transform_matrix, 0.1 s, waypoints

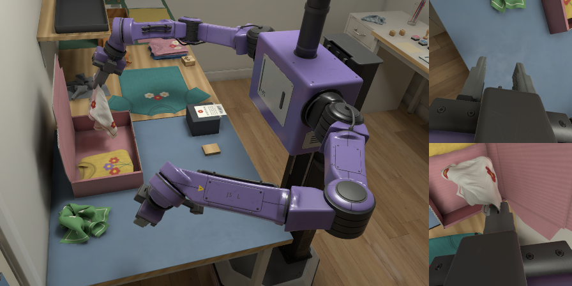R 639 -265 247, 50 -1 -86, 86 -2 51, 3. L 572 254 186, 24 -43 -87, -58 -79 23, 42. Base. Camera 631 825 896, -28 -71 -64, -95 31 7
right matrix: 0.022 0.863 0.505 0.639 1.000 -0.019 -0.010 -0.265 0.001 0.505 -0.863 0.247; gripper: 0.003
left matrix: 0.782 -0.575 0.239 0.572 -0.447 -0.786 -0.428 0.254 0.434 0.228 -0.872 0.186; gripper: 0.042
base: 0.000 0.000 0.000

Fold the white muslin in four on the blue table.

right matrix: 0.022 0.818 0.574 0.629 1.000 -0.017 -0.013 -0.260 -0.001 0.575 -0.818 0.303; gripper: 0.005
left matrix: 0.786 -0.569 0.242 0.572 -0.446 -0.792 -0.416 0.253 0.428 0.219 -0.877 0.186
base: 0.000 0.000 -0.001
